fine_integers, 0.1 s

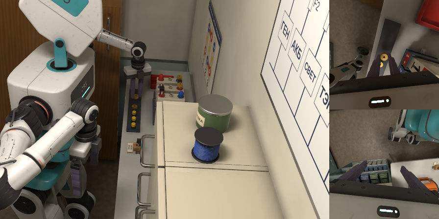R 261 -270 288, 0 0 -100, 0 100 0, 128. L 199 549 59, 0 0 -100, 77 64 0, 26. Base. Camera 626 -1148 1253, -13 80 -59, 97 22 9
26127,-26967,28820,20,31405,18,12800,19905,54872,5852,-13387,-28414,26,2619,0,0,0

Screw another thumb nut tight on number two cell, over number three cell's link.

26127,-26965,28807,21,31406,22,12800,20996,54576,9075,-7297,-30565,15,48,2,0,0
